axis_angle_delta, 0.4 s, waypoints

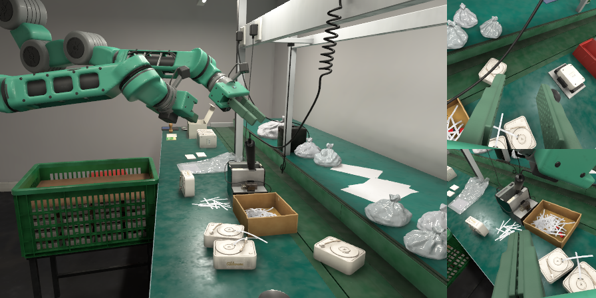R 541 -117 380, 57 68 -47, 77 -64 0, 0. L 703 -171 383, 61 -55 -57, -67 -74 0, 40. Base. Camera 469 -1010 515, 16 96 -23, 99 -16 1

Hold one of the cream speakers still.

right position: 0.0 0.0 -10.2; gripper: 0.1
left position: 0.0 0.0 -10.3
